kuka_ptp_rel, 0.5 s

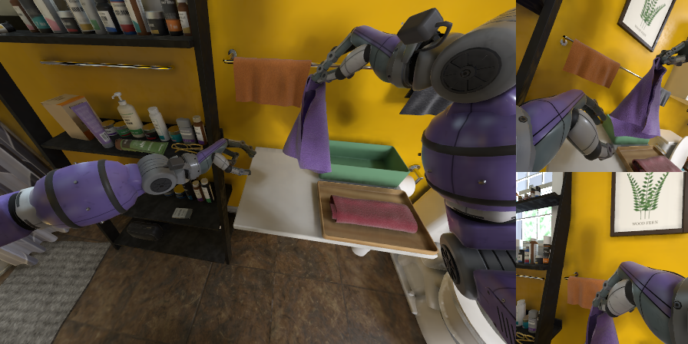R joints 80 25 -20 120 42 -75 51, 571 -49 427, 38 64 -66, 87 0 50, 0, tips 12 46 122, 23 44 123, 7 62 125, -10 43 56. L joints 71 65 -63 115 60 -4 67, 524 97 219, 13 -88 -45, -96 0 -28, 44, tips 15 -17 124, 23 -76 126, 6 -76 125, -10 -40 66. Torso joints 411. Base. Head 9 45. Camera 174 13 535, 70 11 -70, 16 -99 0

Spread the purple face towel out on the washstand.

L: PTP_REL {A1 9.85, A2 -0.25, A3 -13.55, A4 -2.24, A5 3.09, A6 9.68, A7 3.76}
L: GRIP(43.7)
